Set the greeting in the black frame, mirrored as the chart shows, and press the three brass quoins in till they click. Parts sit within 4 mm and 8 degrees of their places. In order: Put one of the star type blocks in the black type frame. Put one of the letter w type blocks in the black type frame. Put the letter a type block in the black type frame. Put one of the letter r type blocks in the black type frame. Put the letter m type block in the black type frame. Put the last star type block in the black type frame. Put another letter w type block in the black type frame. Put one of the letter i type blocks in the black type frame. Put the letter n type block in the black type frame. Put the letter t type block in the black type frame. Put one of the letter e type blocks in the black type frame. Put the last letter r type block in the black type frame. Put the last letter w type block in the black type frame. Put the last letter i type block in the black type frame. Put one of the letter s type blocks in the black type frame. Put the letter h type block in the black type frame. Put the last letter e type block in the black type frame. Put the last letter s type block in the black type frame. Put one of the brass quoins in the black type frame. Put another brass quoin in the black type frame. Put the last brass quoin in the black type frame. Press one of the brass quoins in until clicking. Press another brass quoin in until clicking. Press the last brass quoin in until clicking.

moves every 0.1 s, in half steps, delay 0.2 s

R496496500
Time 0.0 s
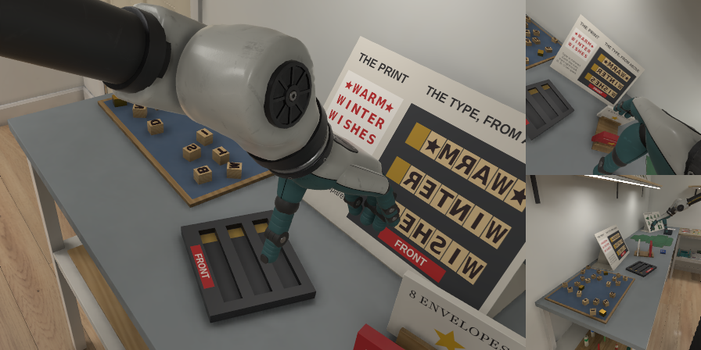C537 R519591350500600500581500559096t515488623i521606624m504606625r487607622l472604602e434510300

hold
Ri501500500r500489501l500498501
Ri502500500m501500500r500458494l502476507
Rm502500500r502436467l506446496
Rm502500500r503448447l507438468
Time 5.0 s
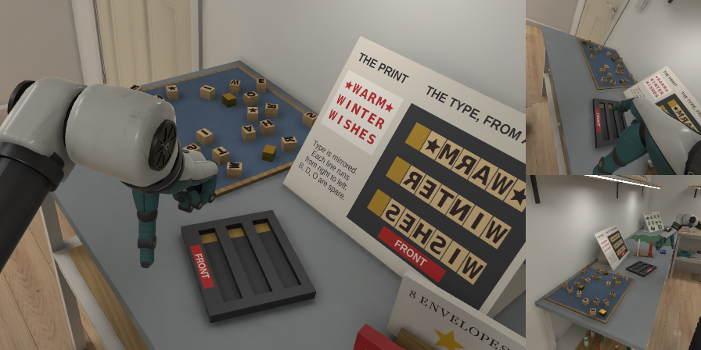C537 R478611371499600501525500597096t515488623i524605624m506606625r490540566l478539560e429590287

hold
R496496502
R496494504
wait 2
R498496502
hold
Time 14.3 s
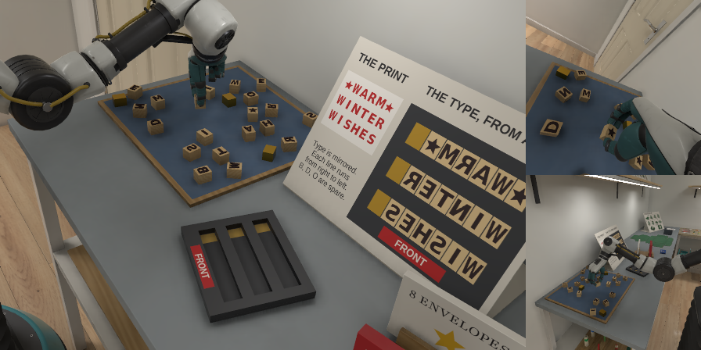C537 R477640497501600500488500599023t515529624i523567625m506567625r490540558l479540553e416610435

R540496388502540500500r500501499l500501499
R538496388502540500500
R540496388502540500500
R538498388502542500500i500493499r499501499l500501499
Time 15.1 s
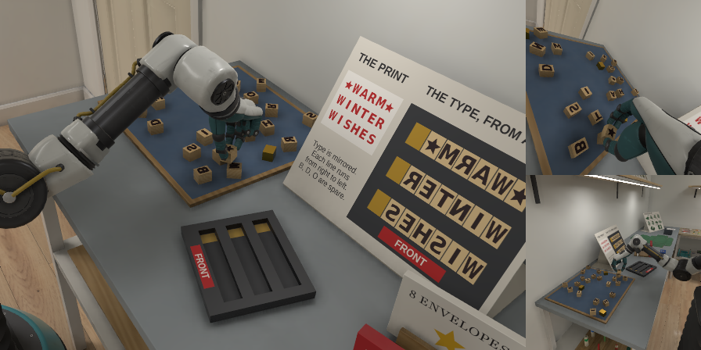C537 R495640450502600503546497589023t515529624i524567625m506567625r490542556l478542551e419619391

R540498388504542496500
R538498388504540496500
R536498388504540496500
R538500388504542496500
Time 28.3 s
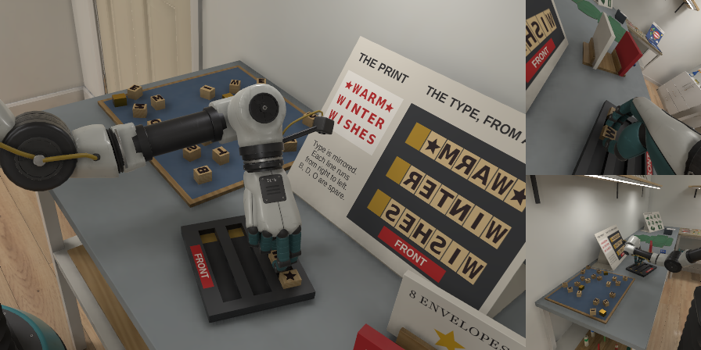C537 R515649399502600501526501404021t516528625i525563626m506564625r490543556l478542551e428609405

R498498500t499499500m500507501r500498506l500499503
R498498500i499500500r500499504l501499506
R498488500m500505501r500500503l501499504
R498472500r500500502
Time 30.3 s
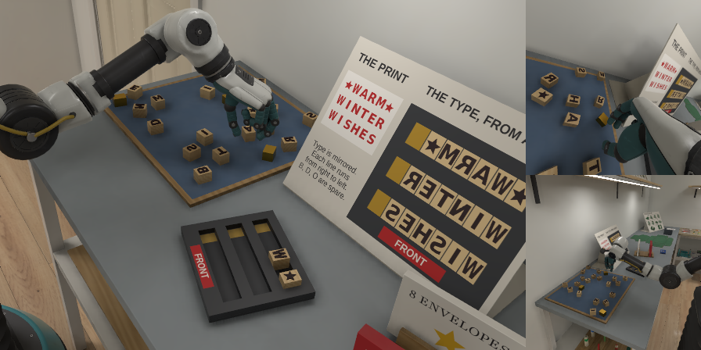C537 R501638473500600499600500507029t515525625i523569626m506569625r490540566l478539560e410615435

hold
R498496500
hold
B500499501
B499493507
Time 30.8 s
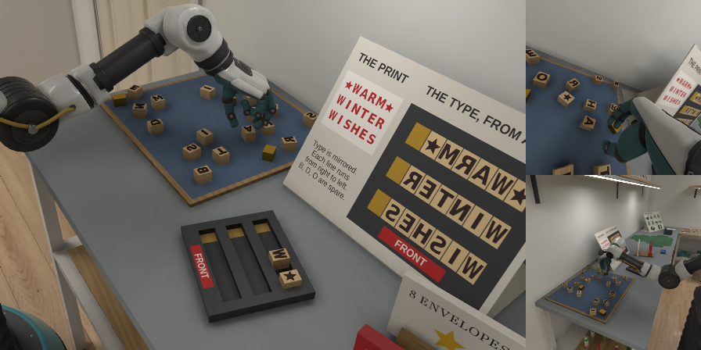C537 R500638477500600499599500515029t515525625i523569626m506569625r490540566l478539560e410615436

B497482518
B495470530
R501498492502500500500 B494462538
B495460540
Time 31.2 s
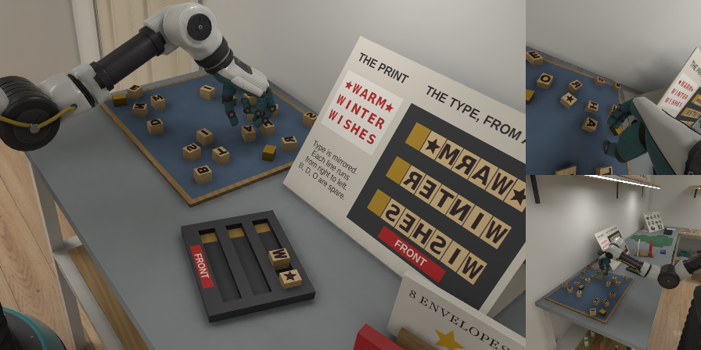C537 R500638480500600499598500519029t515525625i523569626m506569625r490540566l478539560e413615434

B495462537
B496469531
B497482519
hold
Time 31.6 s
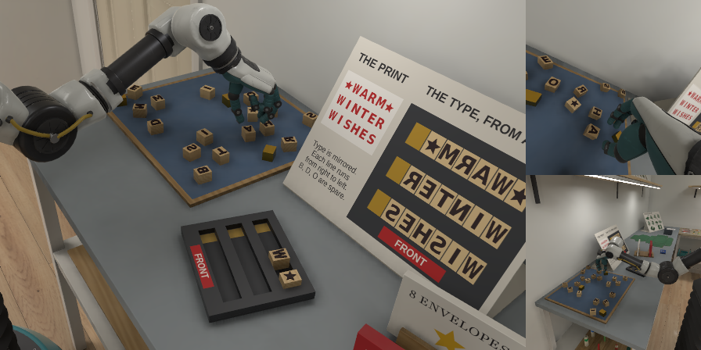C537 R503639483500600500595500530029t515525625i523569626m506569625r490540566l478539560e421615429

hold
hold
hold
hold
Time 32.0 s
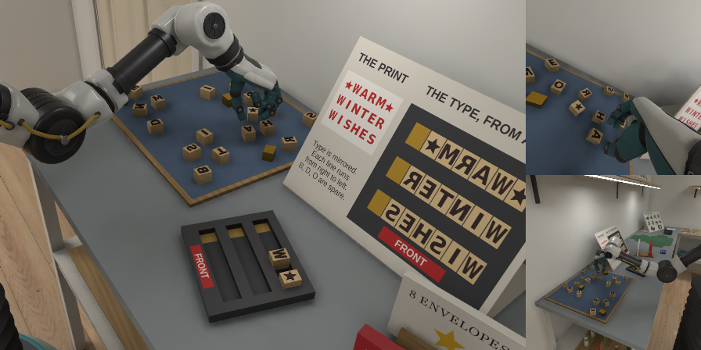C537 R502638486500600500595500532029t515525625i523569626m506569625r490540566l478539560e421615429

hold
hold
hold
R491516509
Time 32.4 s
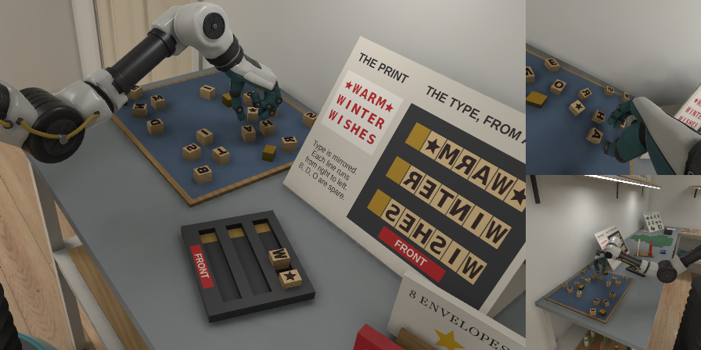C537 R503639485500600500595500532029t515525625i523569626m506569625r490540566l478539560e421615429

R489536513500498500500
R489546511
R494540505
R496526500
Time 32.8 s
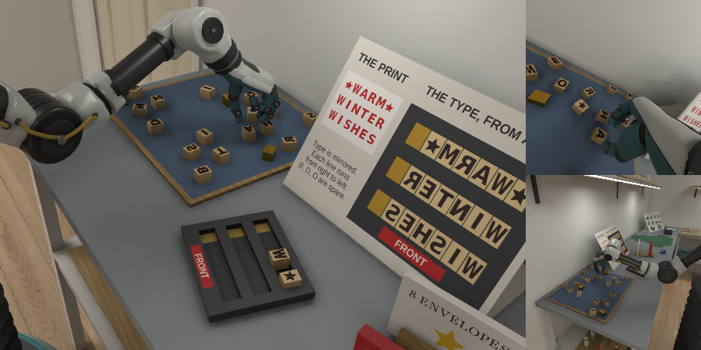C537 R502644487500600500595500533029t515525625i523569626m506569625r490540566l478539560e420616429

R498510500
hold
hold
hold
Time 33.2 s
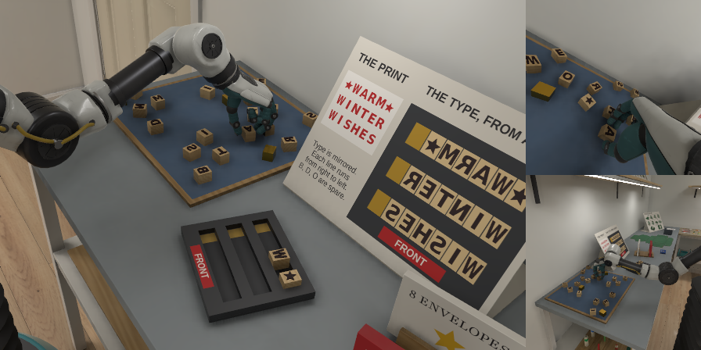C537 R502649488500600500595500533029t515525625i523569626m506569625r490540566l478539560e419617428

hold
R498496498
hold
hold
R498496498
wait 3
Rt500506500i500494500m500495500
hold
Rt500506500i500494500m500495500
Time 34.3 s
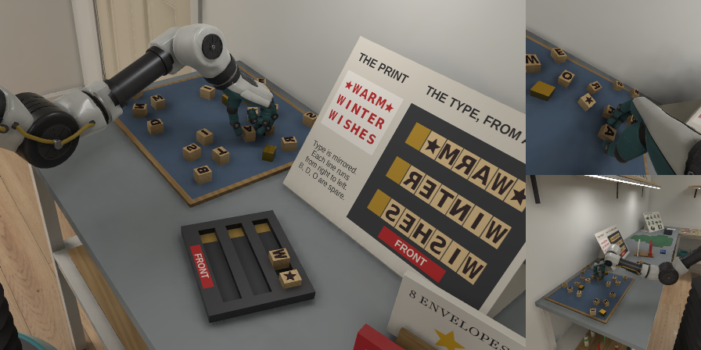C537 R502649487500600500595500533027t515526625i523568626m506568626r490540566l478539560e419617428

Rt500506500i500494500m500494500
Rt500502499i500498499m500499499
Rt501508497i500496498m500497498l501500499
Rt501514495i499494497m500495497r500500497l501500497
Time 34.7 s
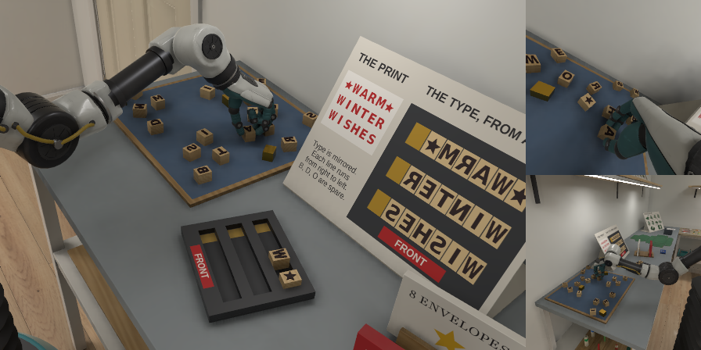C537 R502649487500600500595500533019t515529625i524562626m506563626r490540566l478539560e419617428

Rt502517495i499492498m500494498
R498486500t501515496m499493498r500500497
R498470500r500500497l501500497
R498456498500498498500m499493497
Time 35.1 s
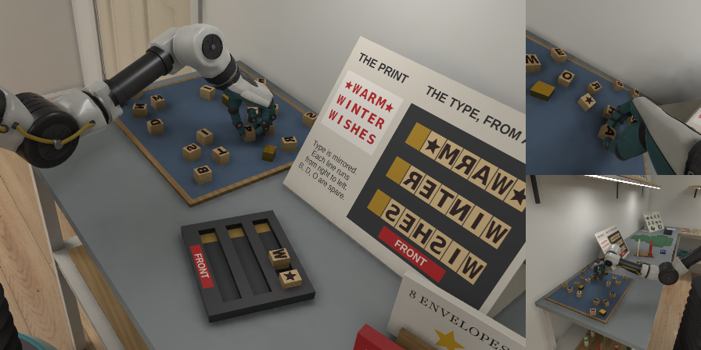C537 R502648487500600500595500533017t515531624i524563626m507564625r490540563l479539557e419617428

R497452492500496498500r500500497
R500462474500486500500r500501497l500500498
R506480449500472500500
R511494419500458500500t502515496r500501498l500500498
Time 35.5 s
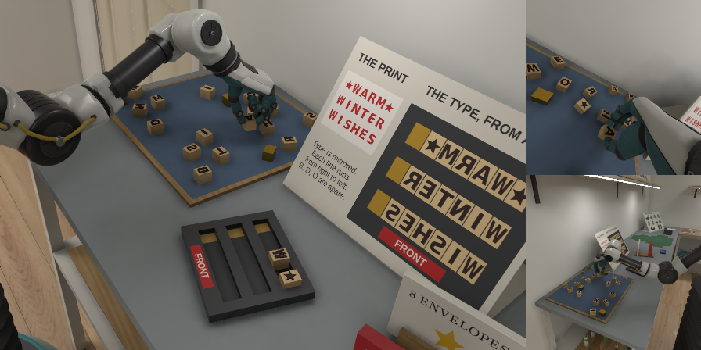C537 R502640485501600500593499537017t515531624i524562626m506563625r490540560l479539554e420616427

R515498394500444500500
R516496380498436498500r499501498l500501498
R515496376498432498500
R513498378498430498500
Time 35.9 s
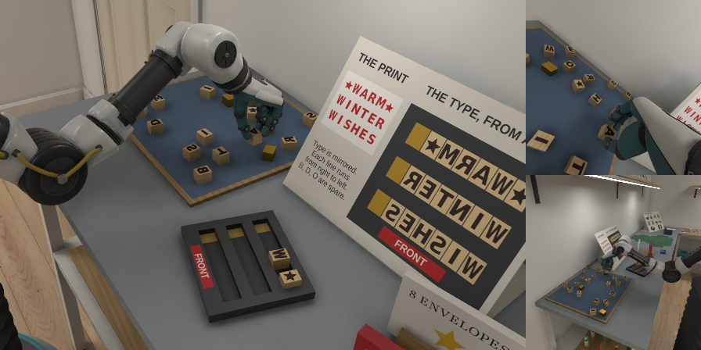C537 R505640465502600499573499568017t515531625i524562626m506563625r490541557l479540552e429623404

R513498376498430496500r500502499l500501499
R513498378497432494500
R513500376497432494500
R515502374499432494500
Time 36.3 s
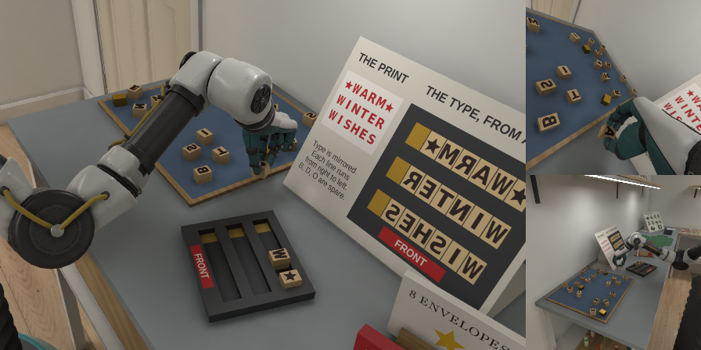C537 R508641440506600498532500595017t515531625i524562626m506563625r490543556l478541551e441614368

R515502372499434492500
R516500384501440492500
R513500402501448494500
R508498431502464496500
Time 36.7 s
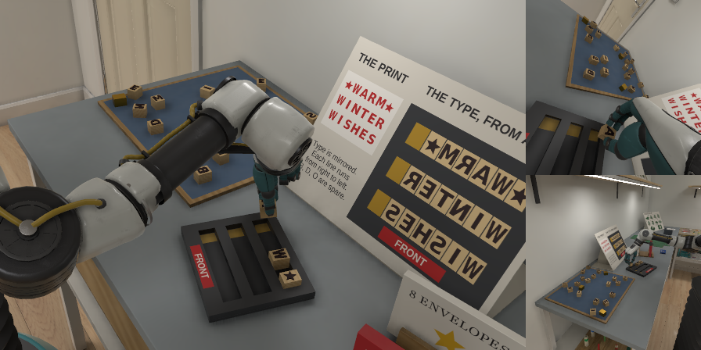C537 R512642415512599501485500599017t515531625i524562626m506563625r490543556l478541551e447593345

R503498464502480498500
R499498484
R498498496500498500500
hold
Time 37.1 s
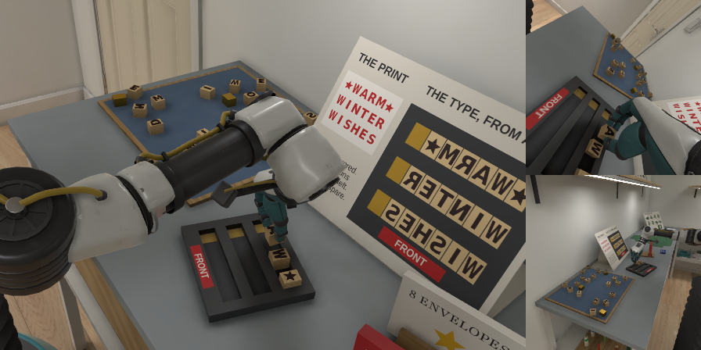C537 R513642405513599505468499595017t515531625i524562626m506563625r490543556l478541551e448588343

hold
hold
R498508502500504502500
R500516500500506502500
R505514490500504502500
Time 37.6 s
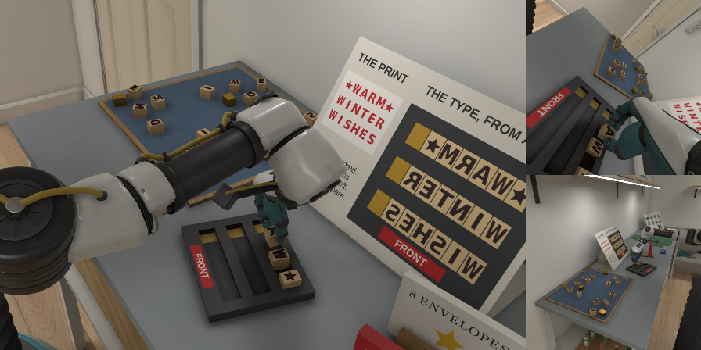C537 R513642405513599505468500595017t515531625i524562626m506563625r490543556l478541551e448589343

R508502475i498491497m500494498l500501500
R507496469
R506496471
R504496480
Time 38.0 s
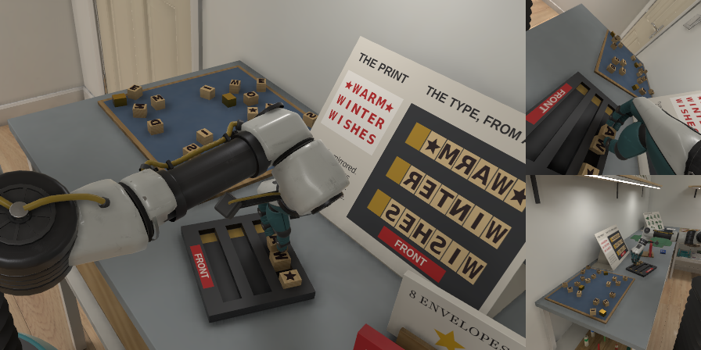C537 R515645402512599505470499595017t515531625i524562626m506563625r490543556l478542551e448588343

R501496488
R499496494
R496496500
R491496515
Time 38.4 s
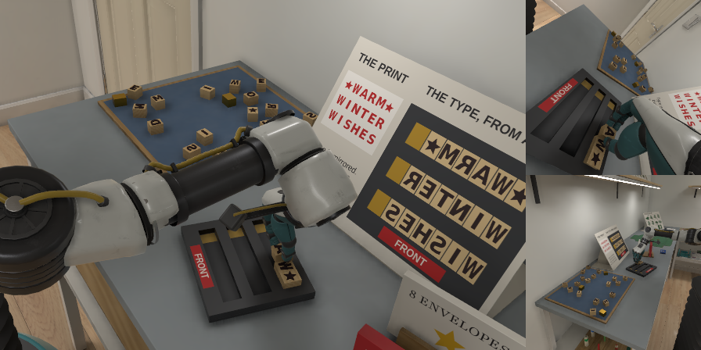C537 R516645399512599505470499595017t515531625i523562626m506563625r490543556l478542551e448587342

R487496529
R487496531
R490498523
R493504513
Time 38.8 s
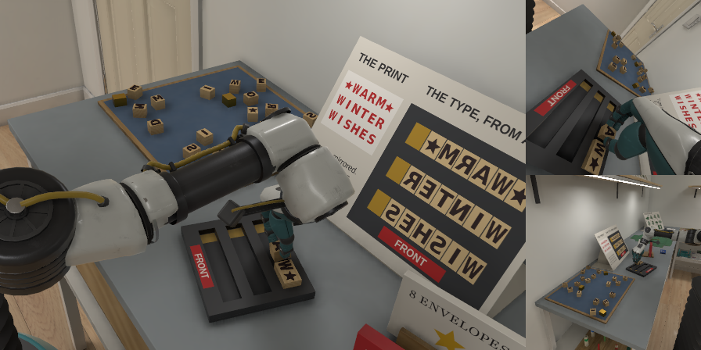C537 R515645402512599505470499595017t515531625i523562626m506563625r490543556l478542551e448589344

R494508505
R492508499
R490502495500500502500
R500500496495500514500
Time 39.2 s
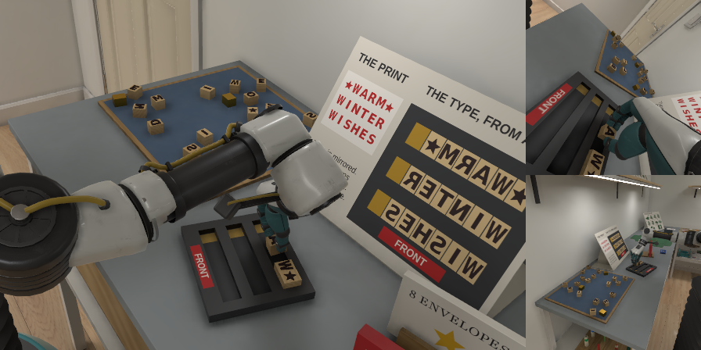C537 R514647404512599505470499595017t515531625i523562626m506563625r490543556l478542551e448591344

R506504501490500525500
R503508510492500521500
R499506506
R498502500498500502500
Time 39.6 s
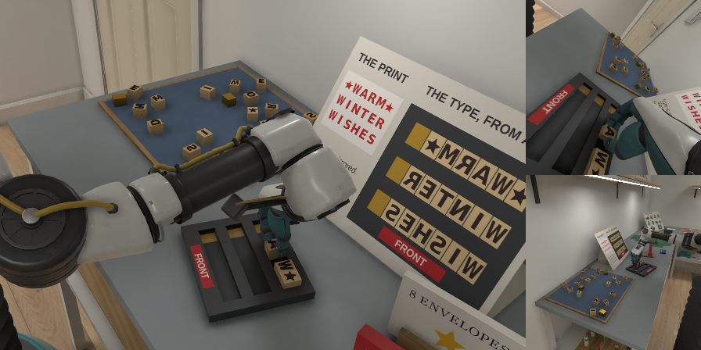C537 R514648404500600501470499595017t515531625i523562626m506563625r490543556l478542551e450597355

hold
hold
Rt501511497i499494498m500496498
Rt500504499i500498499m500498499
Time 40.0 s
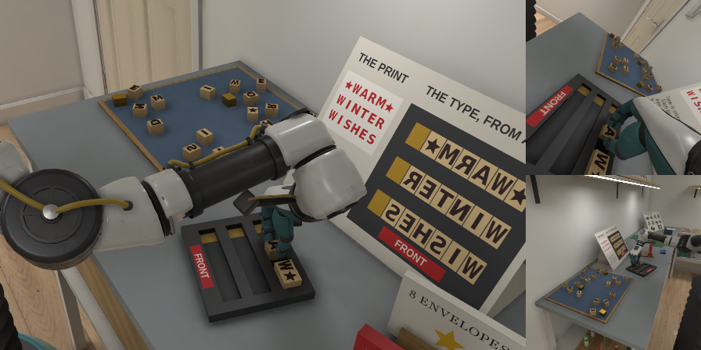C537 R514649404498600500470500595017t515531625i523562626m506563625r490543556l478542551e450597357

Rt500499500i500501500m500501500
Rt500497500i500503500m500503500
Rt500495500i500505500m500505500
Rt500495500i500506500m500506500r500498504l501498503
Rt500497500i500504500m500503500r500499504l500499503
Ri500501500r500498507l501498506
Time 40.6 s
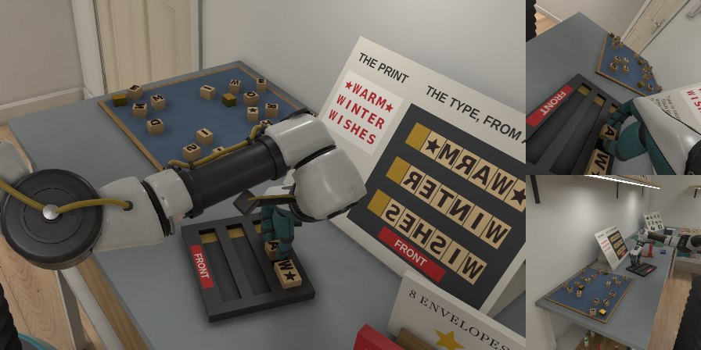C537 R514649404498600500470500595025t515527625i523566626m506567625r490543556l478542551e450597357

R496492500m500499500l500499503
R496478500r500500504l501498503
R496460498500500498500r500500502l501499503
R496446498r500500502
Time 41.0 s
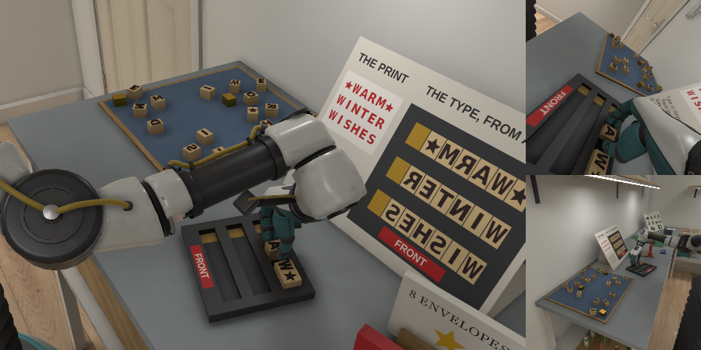C537 R514649404498600500470500595029t515525625i523569626m506569625r490541563l478540556e450597356

R496444498502500498500
R496458500r500500502l500500501
R496478500500500498500
hold
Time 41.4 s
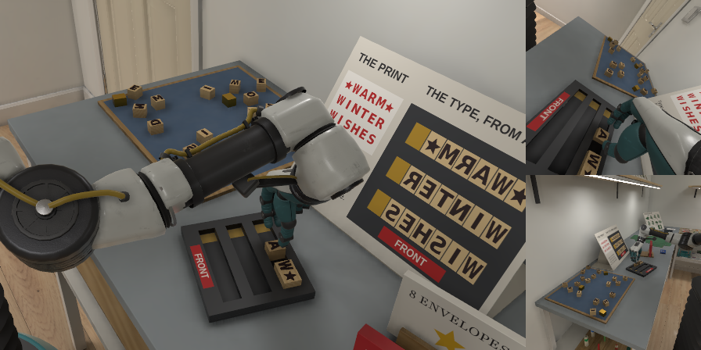C537 R514639404500600500470500595029t515525625i523569626m506569625r490541565l479539559e451592352

hold
B500500501
B501502509
B503506525
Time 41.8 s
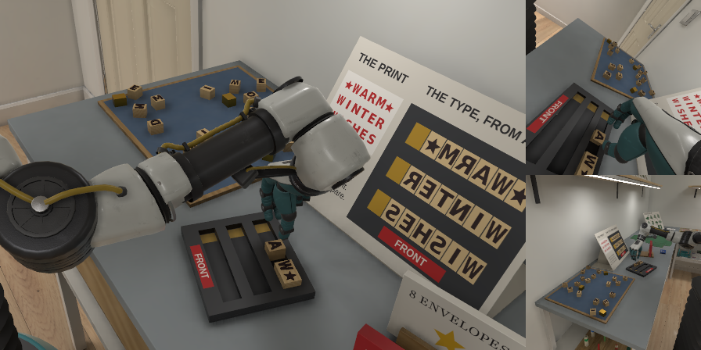C537 R514638404500600500470500595029t515525625i523569626m506569625r490541566l479539559e451592352

B504510542
B505513555
B506514563
B507515567
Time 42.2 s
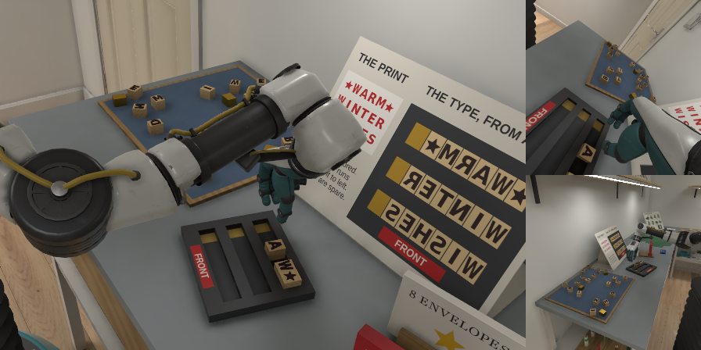C537 R512638422500600500462500592029t515525625i523569626m506569625r490541566l479539559e455592367

B507514564
B506513556
B504510543
B502506527
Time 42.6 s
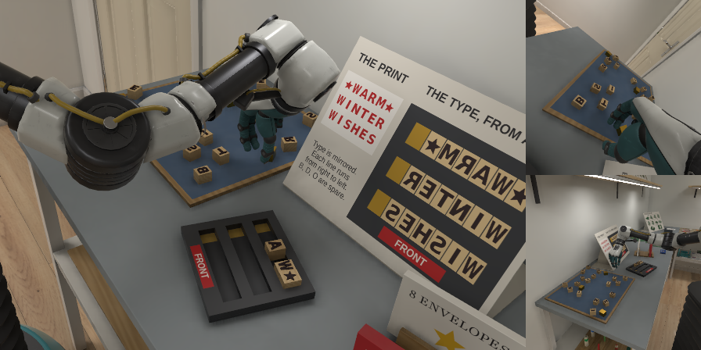C537 R503638461500600500445500583029t515525625i523569626m506569625r490541566l479539559e457592395

hold
hold
hold
hold
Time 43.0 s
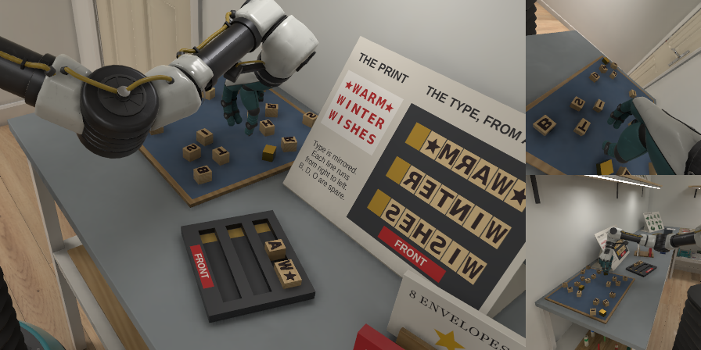C537 R498638473500600500439500579029t515525625i523569626m506569625r490541566l479539559e457591402

hold
hold
hold
hold
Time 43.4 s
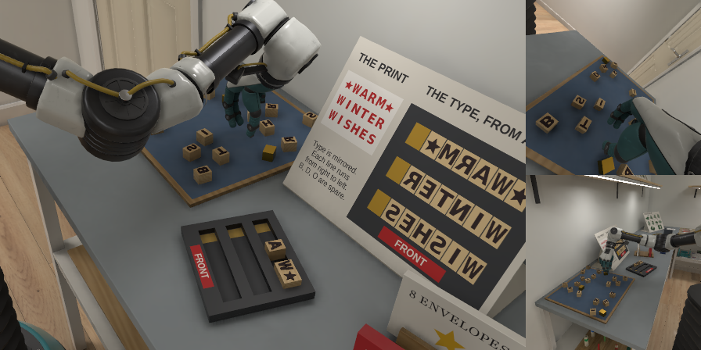C537 R498638473500600500439500580029t515525625i523569626m506569625r490541566l479539559e457592402

R503496510500520500500
R506496524500544500500
R511496537500564500500
R516496543500578500500
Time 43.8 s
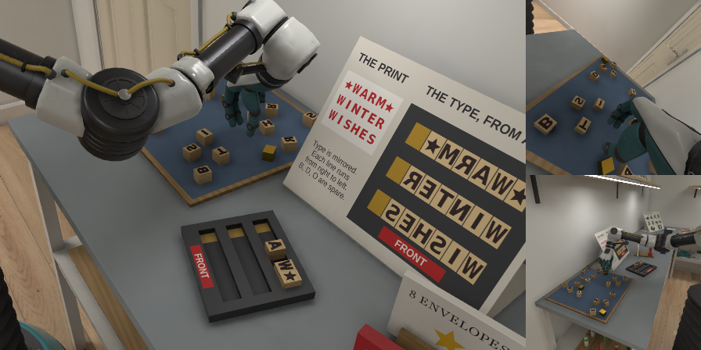C537 R499638475500600500447500585029t515525625i523569626m506569625r490541566l479539559e457591400

R516496549502584500500
R516496549502586500500
R517496551500586498500
R517496553500586498500
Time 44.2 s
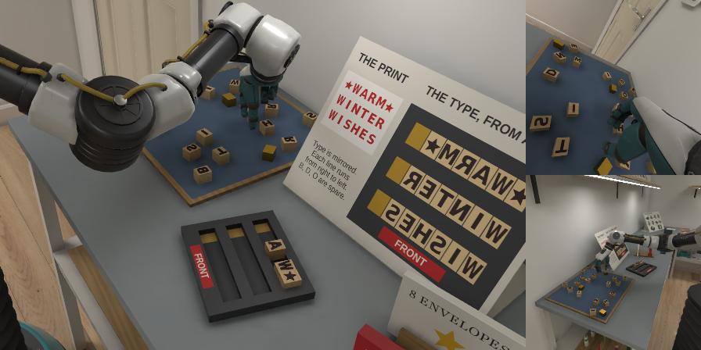C537 R503638483499600500499500600029t515525625i523569626m506569625r490541566l479539559e455595397

R517496553502586498500
R517496551500586498500
R518496549500588498500
R518498549498588500500
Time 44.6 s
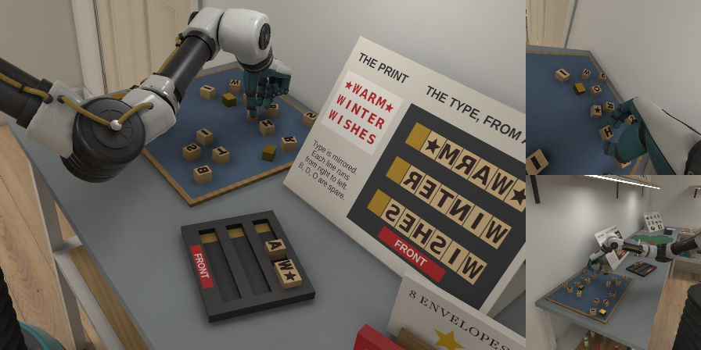C537 R507638494499600501557500582029t515525625i523569626m506569625r490541566l479539559e446609413

R516498549498586500500
R514496549498584498500
R510496541498572498500
R507494534498556498500
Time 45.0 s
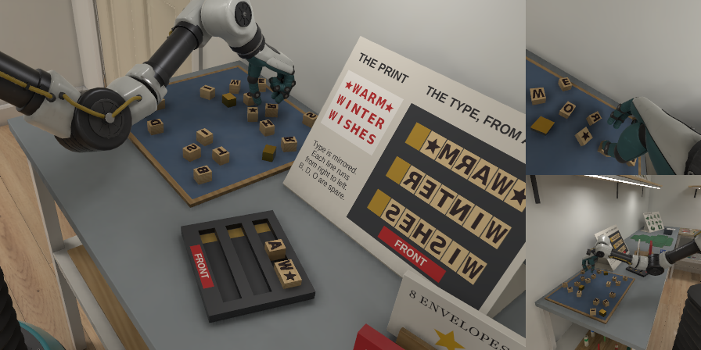C537 R511638504499600501594501533029t515525625i523569626m506569625r490541566l479539559e436611441

R504494518498536498500
R501494508500518498500
hold
R498496500
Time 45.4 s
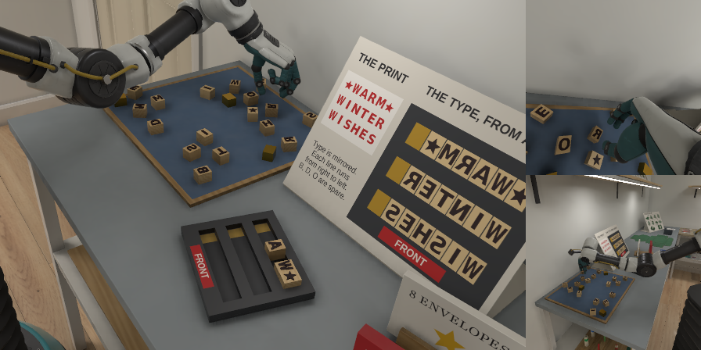C537 R514638510500600500600500498029t515525625i523569626m506569625r490541566l479539559e433604454

hold
hold
hold
R497518506498500500500t500498500i500503500m500503500
R497538512
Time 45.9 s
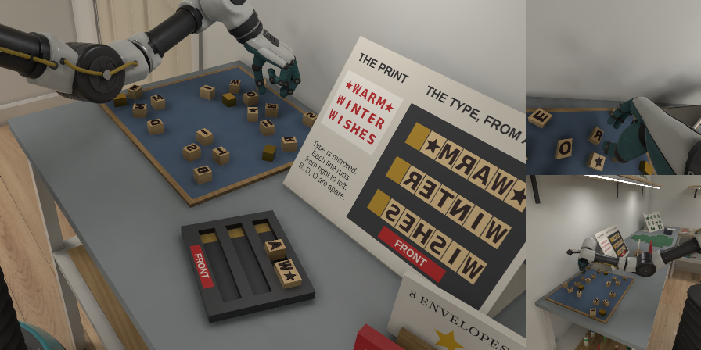C537 R514638511500600500600500498029t515525625i523569626m506569625r490541566l479539559e432604454

R495548510i500502500
R496540504
R498526500
R498508498
